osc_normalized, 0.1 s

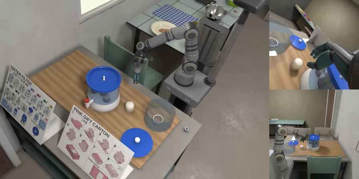R 411 -187 206, 26 15 -95, 87 39 30, 22, tips 13 22 104, 20 57 106, 5 57 105. Base. Camera 1317 350 1317, -57 -34 -75, -61 78 11

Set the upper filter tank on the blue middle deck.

[-0.027, 0.136, -0.051, -0.011, -0.008, 0.144, 0.43, 0.000, 0.000, 0.000, 0.000, 0.000, 0.000, 0.000, 0.000, 0.000, 0.000, 0.000, 0.000]
